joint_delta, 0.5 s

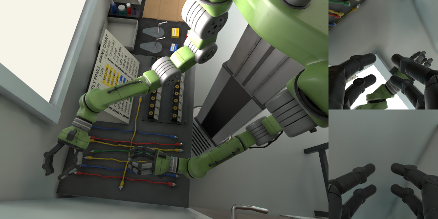R joints 0 -9 70 47 69 -49 33, 729 -59 1115, 82 55 -13, 56 -77 30, 22, tips 18 -19 147, 18 19 146, -18 19 147, -18 -19 147. L joints -7 -44 52 80 104 -41 152, 515 2 975, 75 -67 1, 54 61 57, 21, tips 18 19 147, 18 -18 147, -18 -18 147, -18 19 147. Torso joints 717. Base. Camera 497 165 1776, -24 -31 -92, -83 55 3

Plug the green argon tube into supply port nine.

R506533473469498459477500t500500500i500500500m500500500r500500500 L523499529483406407512501t500500500i500500500m500500500r500500500 B500500500
